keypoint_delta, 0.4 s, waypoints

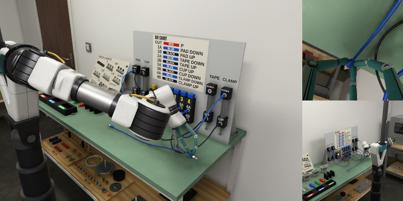R 187 609 841, 42 87 -26, 64 -9 76, 7, tips 0 -16 199, 5 6 197, -5 5 198. Base. Camera 668, 1 38 92, 100 -1 0

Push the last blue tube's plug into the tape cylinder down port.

R478428475525498533506500534t500519493i488484493m508483494 B500500500
